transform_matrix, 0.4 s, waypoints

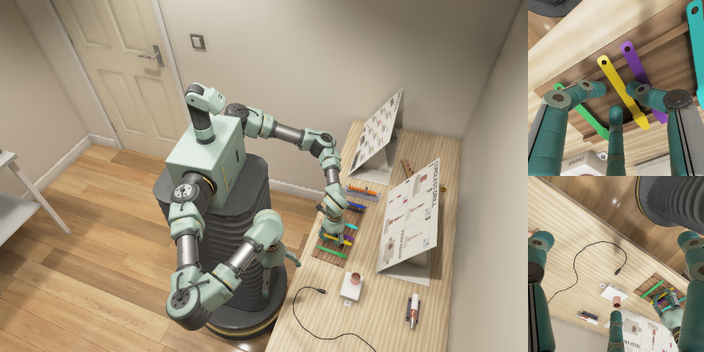R 343 -303 1066, 0 0 -100, 0 100 0, 142, tips 0 -82 147, 71 41 147, -71 41 147. L 486 17 828, 0 0 -100, 15 99 0, 27, tips 0 22 147, 19 -11 147, -19 -11 147. Base. Camera 560 -822 2101, -26 63 -73, 95 30 -8
right matrix: -1.000 0.002 -0.003 0.343 0.002 1.000 0.001 -0.303 0.003 0.001 -1.000 1.066; gripper: 0.142; thumb: 0.000 -0.082 0.147; index: 0.071 0.041 0.147; middle: -0.071 0.041 0.147
left matrix: -0.989 0.148 0.000 0.486 0.148 0.989 0.003 0.017 0.000 0.003 -1.000 0.828; gripper: 0.027; thumb: 0.000 0.022 0.147; index: 0.019 -0.011 0.147; middle: -0.019 -0.011 0.147
base: 0.000 0.000 0.000

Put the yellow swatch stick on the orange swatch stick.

right matrix: -1.000 0.002 -0.003 0.343 0.002 1.000 0.000 -0.302 0.003 0.000 -1.000 1.067
left matrix: -0.989 0.147 0.002 0.486 0.147 0.989 0.004 0.012 -0.001 0.004 -1.000 0.825; index: 0.019 -0.011 0.146; middle: -0.018 -0.011 0.147
